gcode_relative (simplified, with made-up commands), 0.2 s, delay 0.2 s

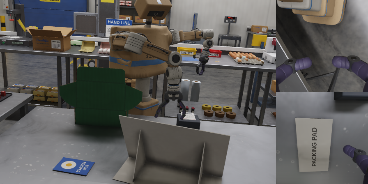R 454 -283 130, 6 5 -100, 80 59 8, 116, tips 0 -88 137, 0 44 147. L 224 362 211, 0 -37 -93, -12 92 -37, 30, tips 0 24 130, 0 -23 130. Base. Camera 1214 -1479 693, -62 73 -30, 75 66 6

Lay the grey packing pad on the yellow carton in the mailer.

T1 G91 G1 X14.2 Y-13.5 Z-32.1 A0.0 B0.0 C0.0 S116.2
T2 G91 G1 X0.4 Y-0.1 Z0.0
